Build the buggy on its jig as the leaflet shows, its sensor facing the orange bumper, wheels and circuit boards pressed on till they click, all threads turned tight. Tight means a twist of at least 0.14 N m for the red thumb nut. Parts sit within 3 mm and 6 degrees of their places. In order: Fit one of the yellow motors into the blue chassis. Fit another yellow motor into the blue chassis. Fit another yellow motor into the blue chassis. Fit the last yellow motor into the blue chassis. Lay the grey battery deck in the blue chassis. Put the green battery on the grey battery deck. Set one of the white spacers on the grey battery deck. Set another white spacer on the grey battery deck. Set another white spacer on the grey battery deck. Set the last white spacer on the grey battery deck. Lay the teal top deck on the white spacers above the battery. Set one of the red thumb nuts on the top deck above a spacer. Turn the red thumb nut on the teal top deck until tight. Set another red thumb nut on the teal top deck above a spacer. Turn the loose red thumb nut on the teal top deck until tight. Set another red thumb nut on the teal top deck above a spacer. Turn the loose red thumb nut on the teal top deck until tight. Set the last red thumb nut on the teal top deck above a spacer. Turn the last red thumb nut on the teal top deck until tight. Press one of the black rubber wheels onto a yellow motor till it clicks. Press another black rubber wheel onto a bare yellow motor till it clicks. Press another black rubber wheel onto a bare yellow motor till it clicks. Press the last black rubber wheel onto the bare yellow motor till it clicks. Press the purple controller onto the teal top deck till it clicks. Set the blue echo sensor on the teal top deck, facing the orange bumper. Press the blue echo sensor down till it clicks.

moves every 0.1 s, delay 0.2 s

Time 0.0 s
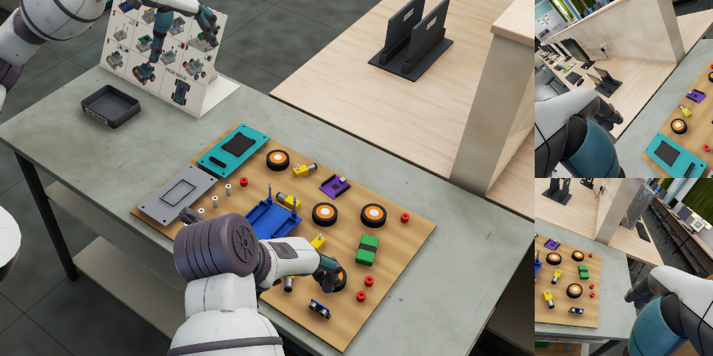C547 R502714381501600500588499548119t521486652i530630654m506630655e484710263 L448702536500600500412500452119t521514652i530370654m506370654e334715538

hold
B500499501
B500495504
B500490509
B499485514
B499481518
B499477522
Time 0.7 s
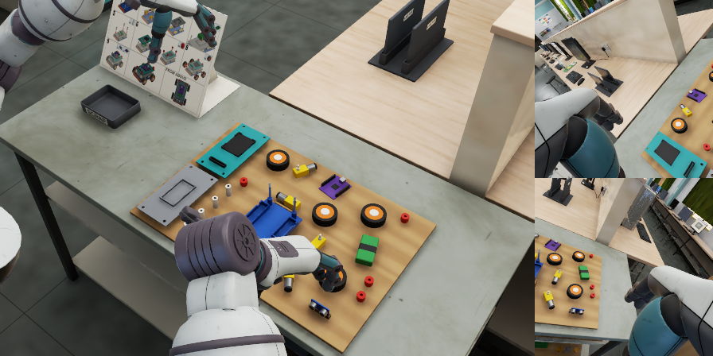C547 R503714382501600500587499550119t521486652i530630654m506630655e488710264 L446702536500600500413500451119t521514652i530370654m506370654e331715535

B499473525
B499469529
B499466531
B499464533
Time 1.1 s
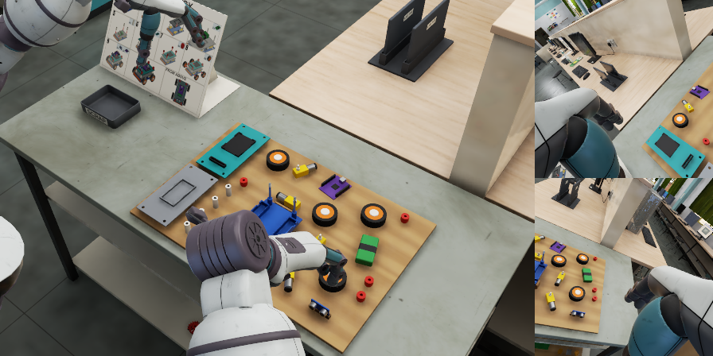C547 R505714384501600500584499555119t521486652i530630654m506630655e496710265 L440702534500600500416500446119t521514652i530370654m506370654e326715528

B499463535
B499462536
B499461537
B499461536
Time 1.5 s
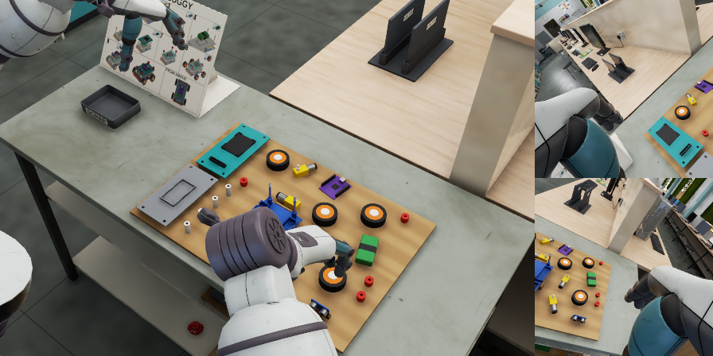C547 R510714387501600501577499563119t521486652i530630654m506630655e515710269 L428702530500600500422500437119t521514652i530370654m506370654e314715509

B500462535
B500464533
B499466532
B499469530
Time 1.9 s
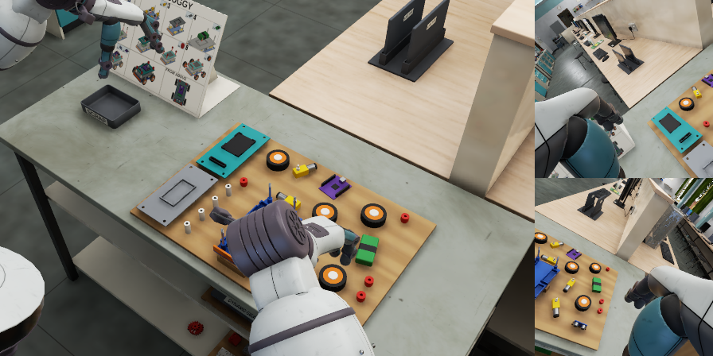C547 R513714390501600501571499570119t521486652i530630654m506630655e528710273 L419702525500600500428500430119t521514652i530370654m506370654e308715496

B499472527
B499476523
B499480519
B499484514
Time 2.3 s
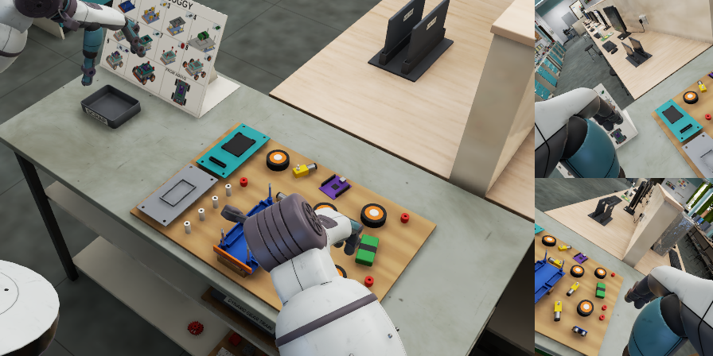C547 R516714395500600501564499577119t521486652i530630654m506630655e543710279 L410702520500600500435500424119t521514652i530370654m506370654e301715479

B500489510
B500494506
hold
hold
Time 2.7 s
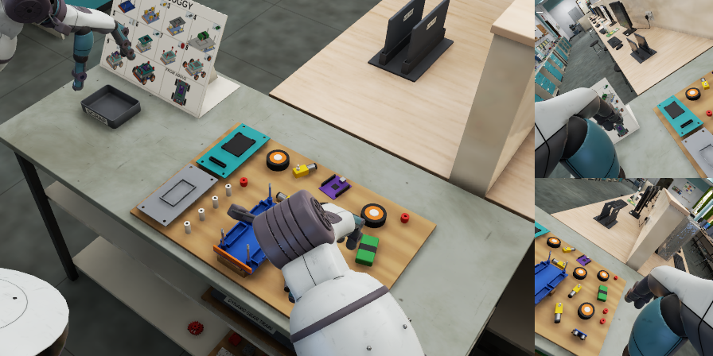C547 R517714396500600501561499579119t521486652i530630654m506630655e548710282 L406702517500600500438500421119t521514652i530370654m506370654e300715474

hold
hold
hold
hold
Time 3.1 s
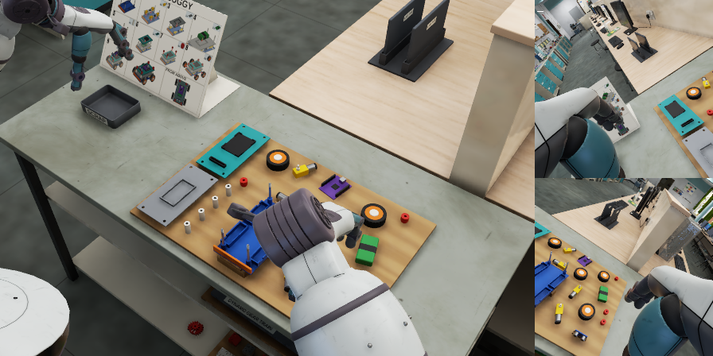C547 R517714397501600501561499579119t521486652i530630654m506630655e548710282 L406702518500600500439500421119t521514652i530370654m506370654e300715474

R499501501
R496502502500499502500
R494503503501498503500
R491504505501497504500
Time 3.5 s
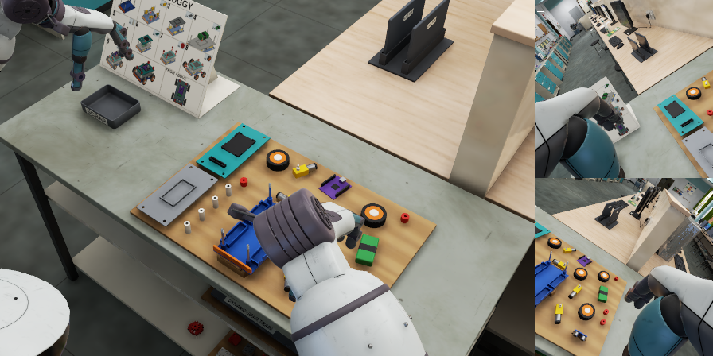C547 R517714397500600501561499579119t521486652i530630654m506630655e548710282 L406702518500600500439500421119t521514652i530370654m506370654e300715474

R488505506502497506500e500501499
R485505508502496507500e500499497
R482506508502495509500e500501499
R479506509503495510500e500501498
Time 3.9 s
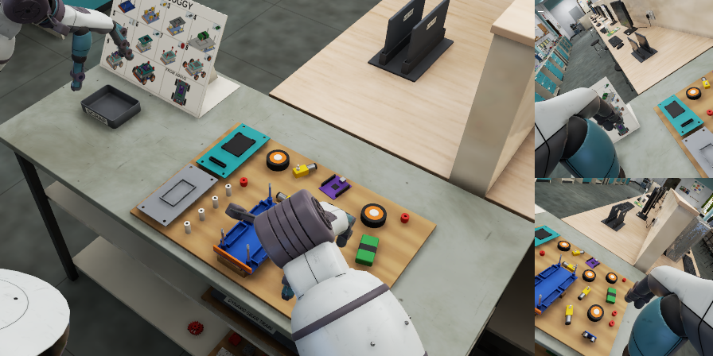C547 R512716399493600502557502582119t521486652i530630654m506630655e548710282 L406702518500600500439500421119t521514652i530370654m506370654e300715473

R477507510503495512500e501504498
R474505510504495514500e500503499
R471505510504494516500e500503498
R469503510504494517500e500502498
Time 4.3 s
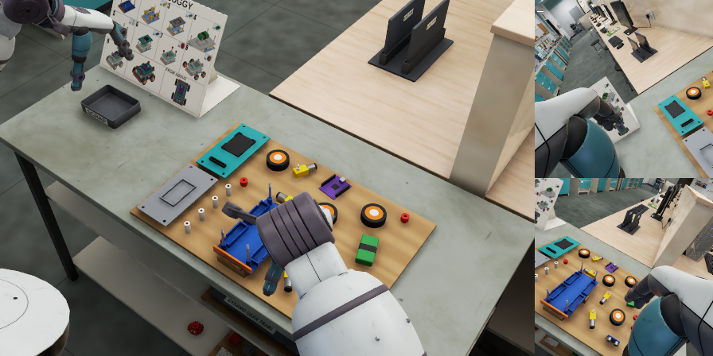C547 R504718403481598505551506586119t521486652i530630654m506630655e548711282 L406702518500600500439500421119t521514652i530370654m506370654e300715474

R467501510504495519500e501504497
R465498510505496521500e501507499
R465495510505496523500e501507498
R465493509505497525500e500506498
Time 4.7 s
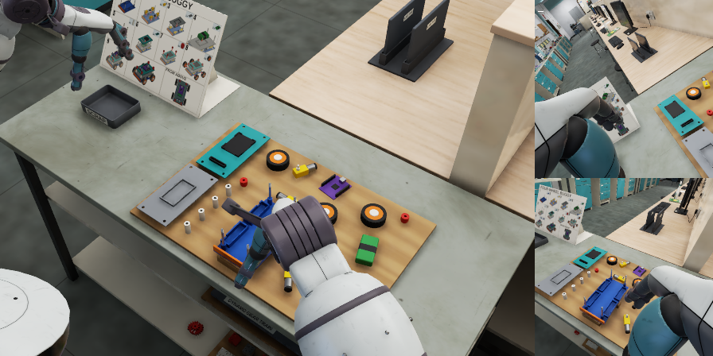C547 R490719407458590507541513590119t521486652i530630654m506630655e548712282 L406702518500600500439500421119t521514652i530370654m506370654e300715474

R466488509505498527500e500506498
R468484509504499528500e500504497
R471480510504501530500e500505497
R476476511503502532500e501508497
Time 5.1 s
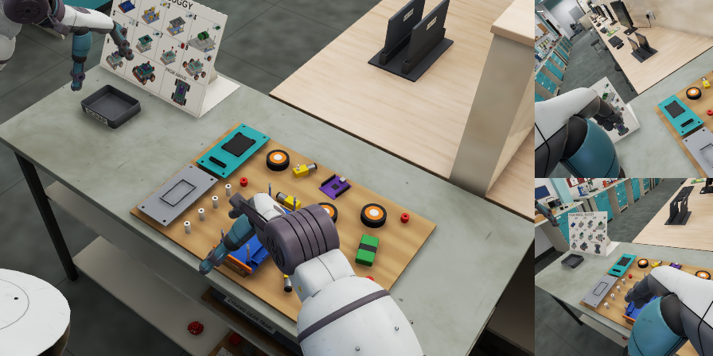C547 R474715411430571509531519593119t521486652i530630654m506630655e549714282 L406702518500600500438500421119t521514652i530370654m506370654e300715474

R482473513503504533500e500507498
R490471515502506534500e500507497
R497470516501508535500e501508498
R506471518500509536500e501506497
